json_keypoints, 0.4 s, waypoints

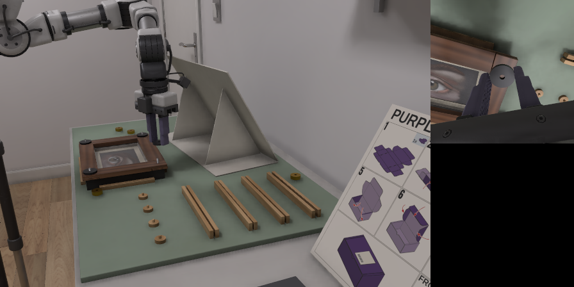R 584 -319 115, 0 0 -100, 50 -87 0, 33. Base. Camera 409 -1378 456, 28 91 -32, 95 -30 -4
{"arm": {"points": [583.8, -319.4, 235.1, 571.0, -296.1, 115.2, 597.3, -341.7, 115.1]}, "base": [0.0, 0.0, 0.000]}

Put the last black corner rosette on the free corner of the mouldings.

{"arm": {"points": [577.0, -323.8, 211.3, 572.2, -314.5, 91.3, 582.6, -332.2, 91.2]}, "base": [-0.1, -0.1, 0.000]}
